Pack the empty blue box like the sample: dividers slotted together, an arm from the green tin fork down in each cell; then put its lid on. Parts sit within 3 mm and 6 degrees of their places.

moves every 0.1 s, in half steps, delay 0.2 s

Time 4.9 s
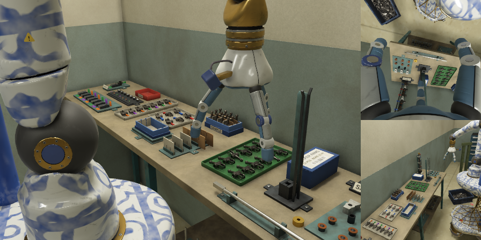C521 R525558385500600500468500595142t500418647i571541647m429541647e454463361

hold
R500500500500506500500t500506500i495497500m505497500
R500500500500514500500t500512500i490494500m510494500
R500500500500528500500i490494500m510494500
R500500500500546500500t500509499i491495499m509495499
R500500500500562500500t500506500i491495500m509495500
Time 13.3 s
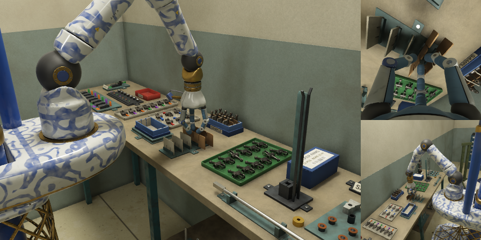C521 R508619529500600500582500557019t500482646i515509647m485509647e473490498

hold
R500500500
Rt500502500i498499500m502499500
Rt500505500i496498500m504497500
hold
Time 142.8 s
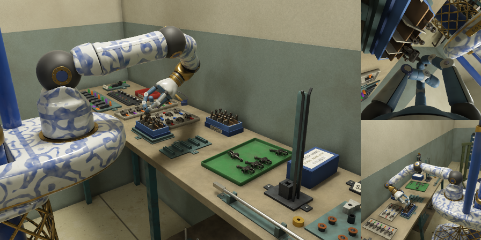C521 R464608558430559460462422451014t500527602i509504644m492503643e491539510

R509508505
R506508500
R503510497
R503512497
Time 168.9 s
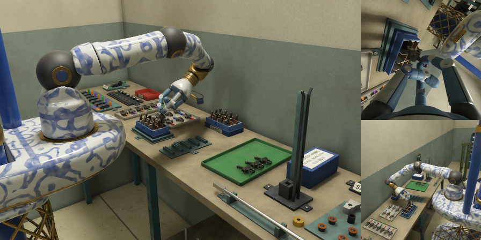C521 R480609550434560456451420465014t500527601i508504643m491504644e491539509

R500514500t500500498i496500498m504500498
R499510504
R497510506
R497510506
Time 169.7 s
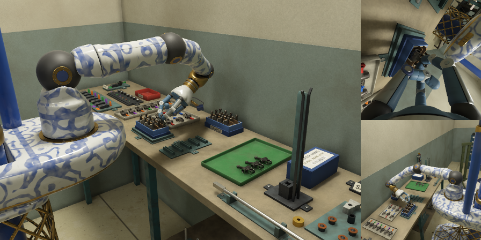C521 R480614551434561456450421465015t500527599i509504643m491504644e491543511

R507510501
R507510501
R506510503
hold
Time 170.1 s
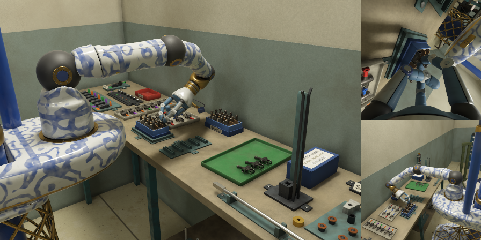C521 R481617551434561456450421465015t500527599i509504643m491504644e490545512

R501502501
hold
Rt500499500
Ri502501500m498501500
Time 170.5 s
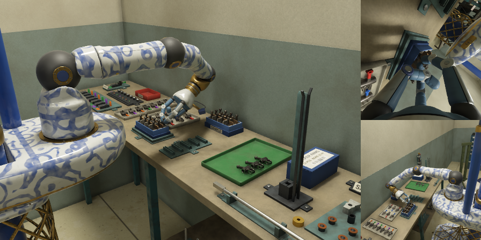C521 R481618552434561456450421465015t500527599i509504643m491504644e490546512

Rt500500499
Rm498501500
Ri502501500m498501500
Ri502501500m498501500
Rt500500501i502501500m498501500
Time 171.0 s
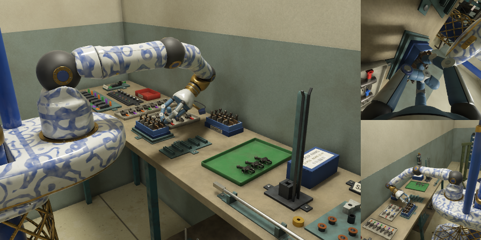C521 R481618552434561456450421465018t500527598i511505644m489505644e490546512

Ri502501500m498501500
Ri502501500m498501500
Rt500500499i502501500m498501500
Rt500499500i502501500m498501500
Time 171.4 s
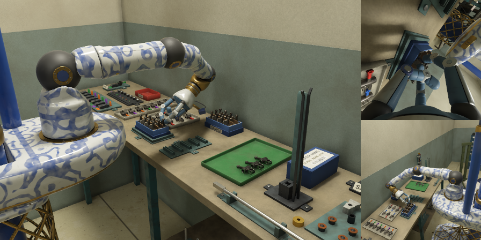C521 R481618552434561456450421465021t500527599i513506644m487506644e490546512

Rt500499500
Rt500500499
Rm499501500
R500496500t500502502
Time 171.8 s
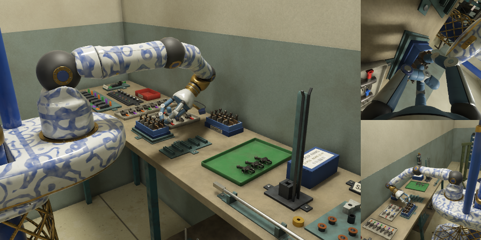C521 R481618552434561456450421465023t500526598i515507644m485507643e490546512

R507486504504500493500
R513472506508500485500t500501503i499501501m500500501e509462484
R514458502512500475500t500501503i499501502m501500502
R515454492510504468500
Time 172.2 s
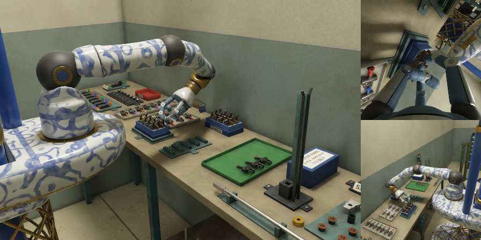C521 R483615552437565458446424463025t500528600i515507644m485508644e491542511

R524464471498510460500i499500502m502500502
R536480452485518457500
R545492441477524454500
R548500436474526452500
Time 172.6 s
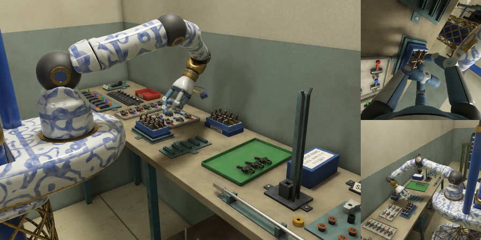C521 R489608547455580461425442468025t500529602i514508646m486508646e491524502

R548502436474526452500
R548502436477526452500
R548502436481526450500
R549502434482528448500
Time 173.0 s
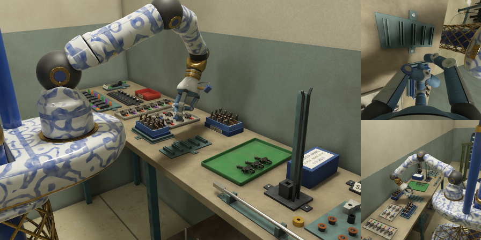C521 R500609533476585453405469493024t500529602i514508647m487508646e488513499

R549502434483528447500
R548502436488528445500e483466492
R547502437492526447500
R547504434495526446500
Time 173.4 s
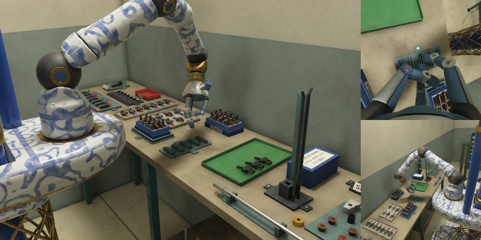C521 R511610519498584446401507515024t500529602i514508647m487508646e484504497

R547504434496526445500
R548504436500526443500
R548504436505524445500
R547504434506524443500
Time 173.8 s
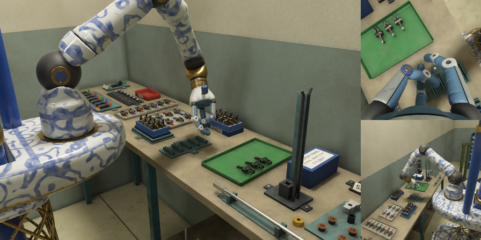C521 R522611505520580443417545533024t500529602i514508647m487508646e481498497

R547506434507522444500
R545510438509520449500
R539524449508516461500e512518505
R529540459506510476500
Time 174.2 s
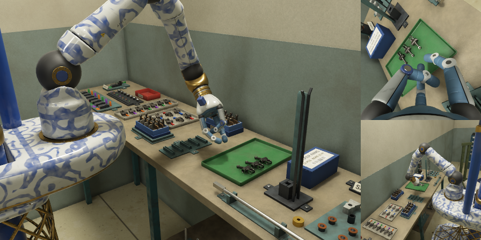C521 R533612492541571443447569548024t500529603i514508647m487508646e478497499

R520542472504504487500
R511532485
R504516496
R501506499
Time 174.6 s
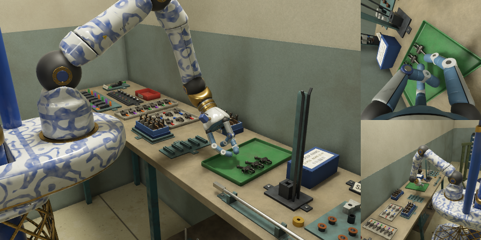C521 R538619485546568443457573553024t500529602i514508647m487508646e482503500

hold
hold
hold
R507508490
R515520481
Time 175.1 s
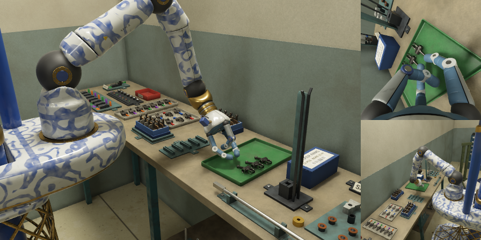C521 R538620485546568443457573553024t500529602i514508647m487508646e483504500

R517528478
R515528481
R511526485
R505522491
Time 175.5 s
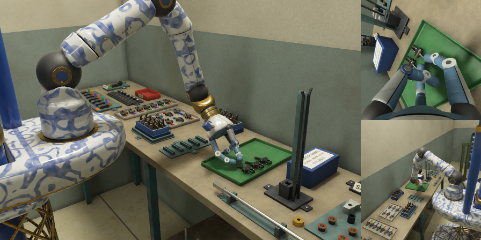C521 R541625482546568443457573553024t500529602i514508647m487508646e486508499

R501514499
hold
Ri500505502m499506502
Ri500508502m499509503
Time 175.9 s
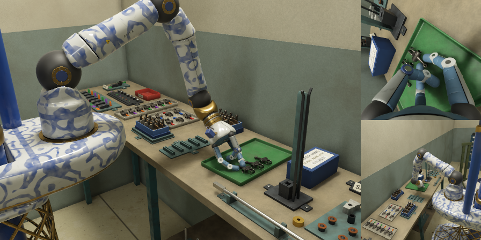C521 R542628480546568443458574553022t500529602i513505646m487505645e487510500

Ri488500498m510501499
Rt500500499i483494491m517494491
Rt500499497i486494491m515494490
Rt500499498i490498494m511498493
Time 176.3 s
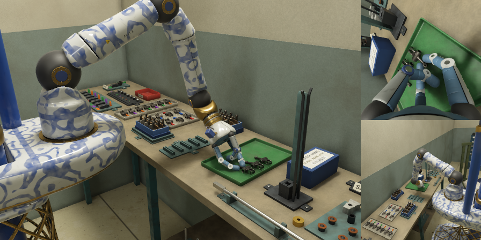C521 R542628480546568443457574553015t500529602i508504645m491504645e487510500

Rm511501494
Rm510502495
Rt500500501
hold
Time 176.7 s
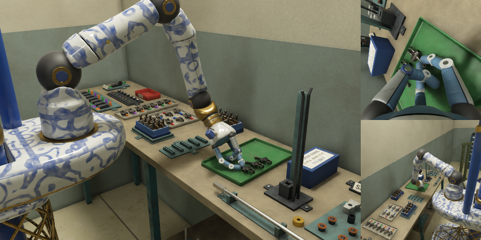C521 R542629480546568443457573553014t500528600i508503644m492503644e487511500

hold
hold
R500482500
R500464500
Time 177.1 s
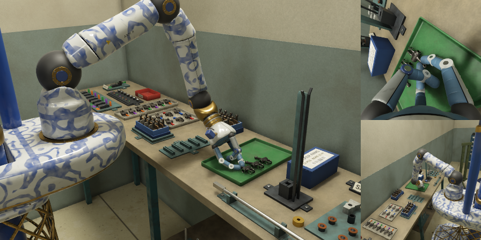C521 R542628480546568443457573553014t500528601i508503644m491503643e487511500

R496446504497498503500
R489436512496496510500
R476438529494492524500
R463450547490486540500
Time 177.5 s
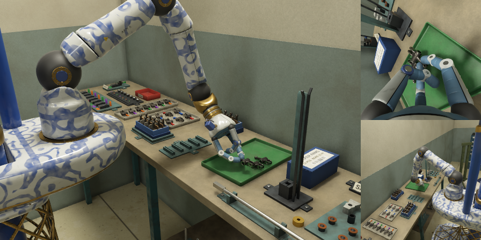C521 R541618482545569443454573551014t500528601i508504644m491504643e483502497

R453468563490482550500e494482483
R448480569490480556500
R445486569491480557500
R444486571494478557500
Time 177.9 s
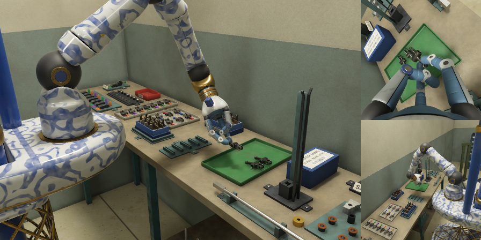C521 R531611493528577442427556539014t500528601i508504644m491504644e481497494

R445486569497478557500
R445488569501478558500
R445488569504476558500
R445488569508476556500
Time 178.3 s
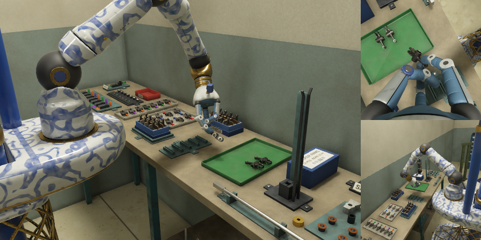C521 R518608508505582443405522524014t500528601i508504644m491504643e483500495

R445488569510476555500
R445488569512476555500
R445488569515476555500
R446488568519478553500e523546507
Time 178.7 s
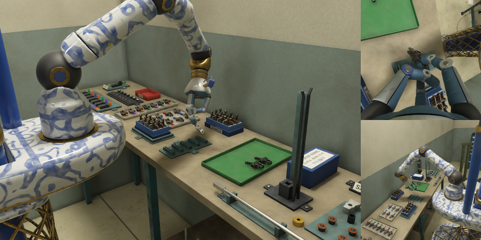C521 R506605522482583447402482506014t500528601i508504644m491504643e486506497

R445488569522478553500
R445488569525478553500
R444488568528478550500
R445488566529480548500
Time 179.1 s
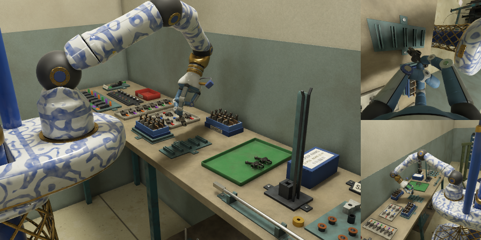C521 R493602537459579454416448484014t500528601i508504644m491504643e490515500

R445488566532480545500
R448492563533482544500
R456502552526488540500
R468516538517492535500
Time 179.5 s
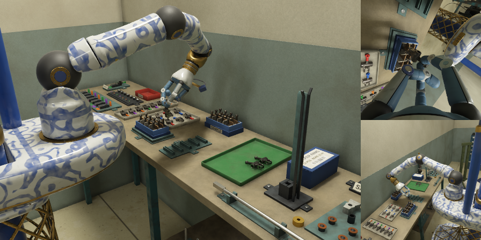C521 R481599551440571463442430459014t500528601i508504644m491504643e491525503

R483526522507496522500
R495528509499498513500
R500518500
hold
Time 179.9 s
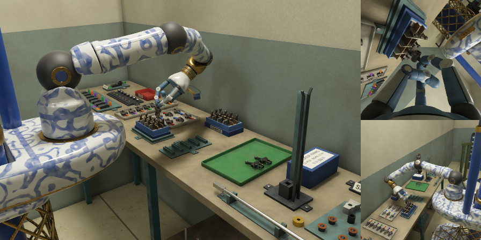C521 R476603557430562464457423452014t500528601i508504644m491504643e491536508

hold
R501500499
hold
hold
hold
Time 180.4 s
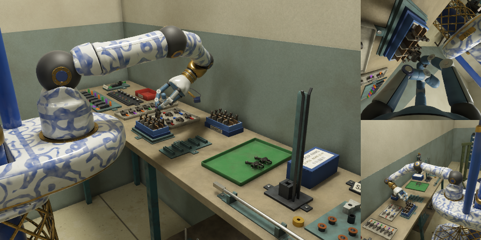C521 R476605556429561464458423452014t500528601i508504644m491504643e491537509

R500504500499500499500t500499500i494499497m506500497
R499508501497498497500
R499516501497498497500t500500499
R499520501497498497500t500500498
R497522500
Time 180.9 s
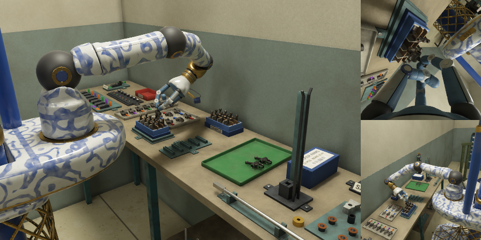C521 R476606557431562463457423453014t500527601i508504644m491504643e491538510

R496520502i496499498m505500498
R500514500
R503510497
R504510496
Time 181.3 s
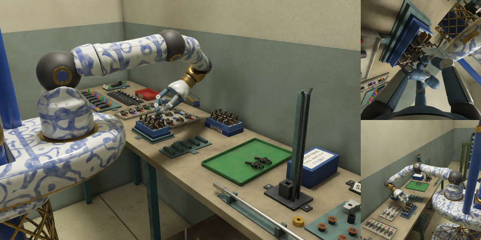C521 R476611557431562462457423453015t500527599i508503644m491504644e490541511

R503510497499500499500
R500510500491500495500
R496510504484500488500
R493510507478500485500
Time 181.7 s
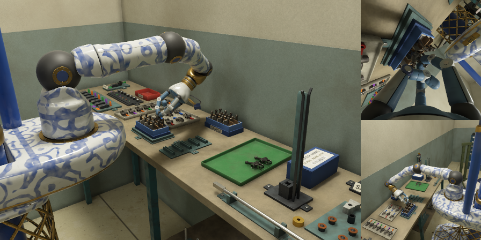C521 R477613556432562460455422455015t500527599i508503644m491504644e490542512

R495512509480500487500
R499514507488500492500
R503512503496500496500
R504512501
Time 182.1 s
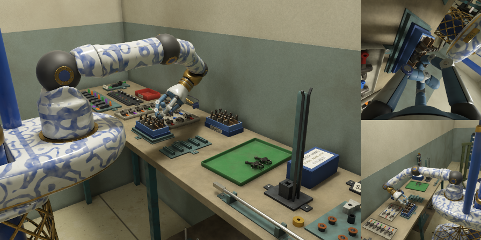C521 R476615558437562452449421466015t500527599i508503644m491504644e485545518

R503512503
R503508503
hold
hold
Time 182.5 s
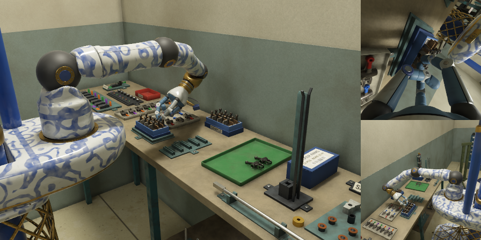C521 R477618558438562452448422466015t500527599i508504644m491504644e485547520

hold
hold
Ri502501500m498501500
hold
hold
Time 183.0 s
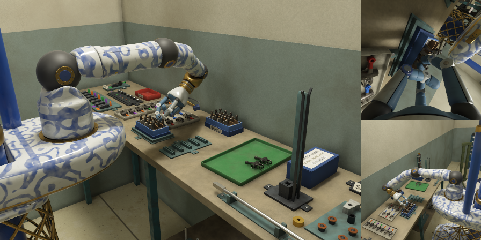C521 R477618558438562452448422466015t500527599i509504644m491504644e484547520

Rt500499500i502501500m498501500
Ri502501500m498501500
Ri502501500
Rt500500499i502501500m498502500
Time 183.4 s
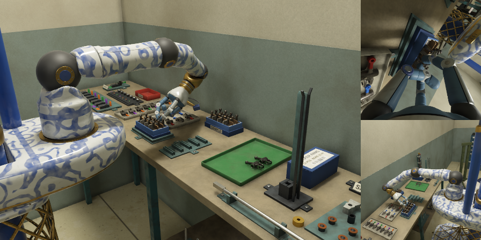C521 R477618558438562452448422466017t500526599i510505644m489505644e484547520

Ri502500500
Rt500500499i503500500
Rm498501500
Rt500501501i503500500m498501500
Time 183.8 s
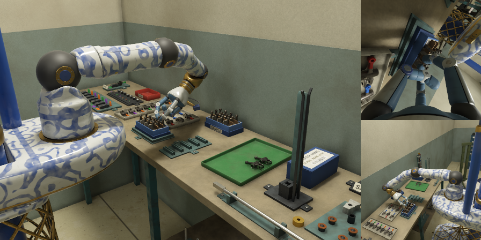C521 R477618558438562452448422466020t500526598i511506643m487507644e484547520

Rm498501500
Rt500501502i503501500
Rt500500501m498500500
Rt500499500i504501501m497500500
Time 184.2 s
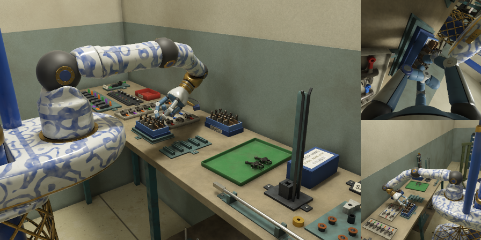C521 R477618558438562452448422466022t500527599i513506643m486508643e484547520

Rt500499500i505502502
Ri504502502m497499500
Rt500500499
Rm498498501
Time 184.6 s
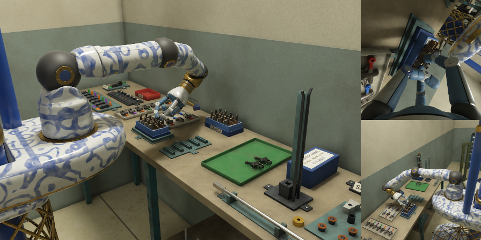C521 R477618558438562452448422466024t500526600i514507643m484508643e484547520

Rt500500498i502500501m499497501
Rt500500499i501499501m501497500
Ri499498500m501497500
Rt500501501i498498500m501498500
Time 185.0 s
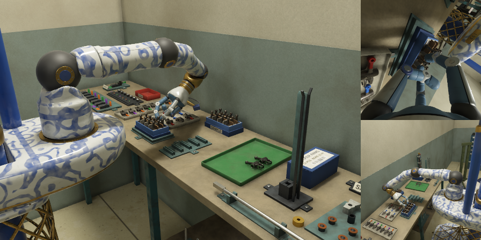C521 R477618558438562452448422466025t500527598i516508644m484507643e484547520

Rt500501502i497499499
Rt500501503i499500500m499501501
Rt500501503i499501499m498502501
Rt500501503i499502499m497504501
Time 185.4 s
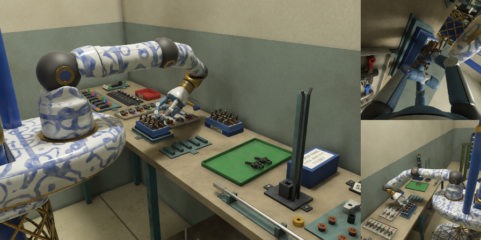C521 R477618558438562452448422466023t500528600i515507644m486506643e485547520

R503490503503500497500t500500501m496504500
R510476507507500490500t500500499i500502499
R516462506510500480500t500500499i500500501m501499500
R515454498513502471500i500499502m503498502
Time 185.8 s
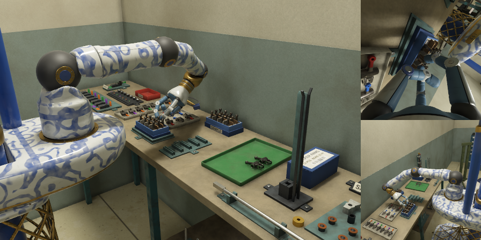C521 R478616559440565454446424464027t500528602i514508643m483510644e485544519

R527460482504508463500t500500501i499499503m504497502
R548474462489516455500i499499502m503498502
R561488450478524453500t500500501m502499501
R570498444474526452500e496462483
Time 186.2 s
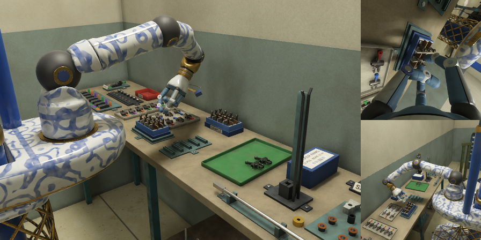C521 R485609555456579458426442467024t500528602i514508646m485508646e487526512

R572502441474528452500
R572504441475528450500
R570502442476528449500
R568504443479528449500
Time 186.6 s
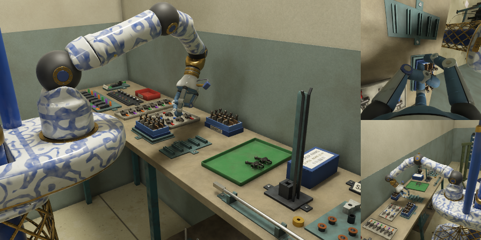C521 R500609543476583450405469493024t500528602i513508646m486508646e486519509

R571504443483528447500
R571502443488526445500
R570502442490526445500
R570504442492526444500
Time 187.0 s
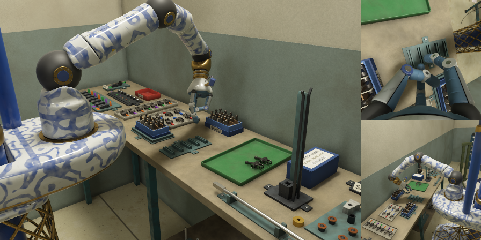C521 R516610531497582443401507516024t500528602i513508646m486508646e484514508

R570504442495526444500
R568504443497526443500
R570504442500524443500e498492496
R571506443504522442500
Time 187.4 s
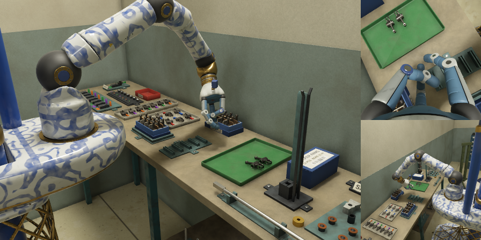C521 R532610518517577438417545534023t500528602i513508646m486508646e482510508

R571506443507522442500
R568508443509520443500
R558520448508516456500
R543536458506510470500
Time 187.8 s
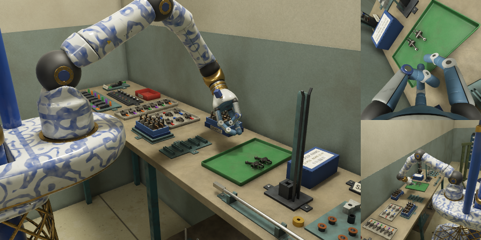C521 R548612506537568437449572548024t500529602i513508646m486508646e482510508

R530542470503506481500
R516536482
R505524491
R501512496
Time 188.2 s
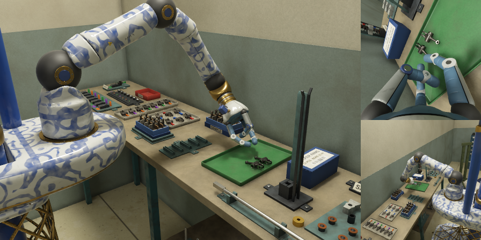C521 R555619500544564437464577553023t500528602i513508646m486508646e485516509

hold
hold
hold
R501500499
R505508491
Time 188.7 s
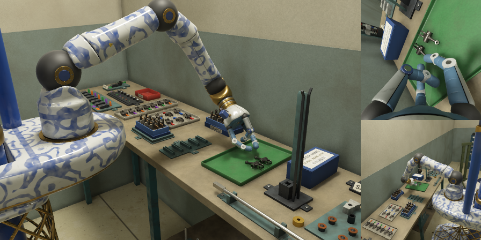C521 R555620499544564437463577553024t500529602i513508646m486508646e485517509

R511520483
R515528478500498500500
R513530480
R508526485
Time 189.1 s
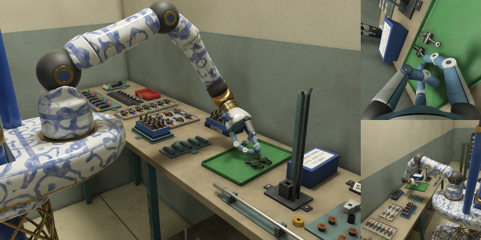C521 R557624496544564437463577552023t500528602i513508646m486508646e487520508

R504524493
hold
Ri500503502m499504502
R500506497i501507503m499508503
